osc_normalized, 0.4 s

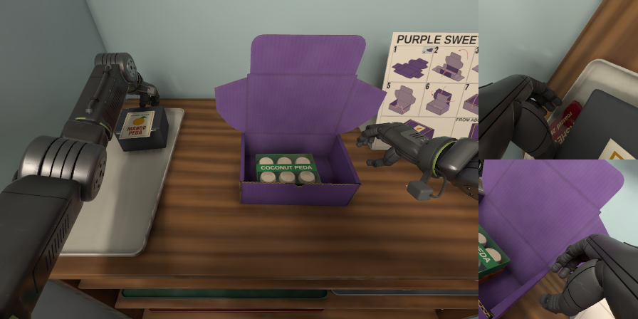R 471 -275 961, 44 15 -88, 84 27 47, 30, tips 12 18 105, 18 60 105, 3 61 105, -11 61 102, -23 63 91. L 756 276 880, 1 15 -99, -98 19 2, 54, tips 7 -8 104, 18 -74 105, 3 -74 105, -10 -74 102, -23 -76 91. Base. Camera 134 -4 1293, 69 -1 -72, -1 -100 0

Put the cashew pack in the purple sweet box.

[0.002, 0.004, -0.001, 0.000, 0.000, 0.000, 0.26, 0.000, 0.000, 0.000, 0.000, 0.000, 0.000, 0.000, 0.000, 0.000, 0.000, 0.000, 0.000, 0.000, 0.000, 0.000, 0.025, 0.077, 0.120, 0.011, -0.059, 0.005, -0.58, 0.025, 0.011, -0.003, 0.000, 0.000, 0.000, 0.000, 0.000, 0.000, 0.000, 0.000, 0.000, 0.000, 0.000, 0.000, -0.002, -0.001, 0.001]
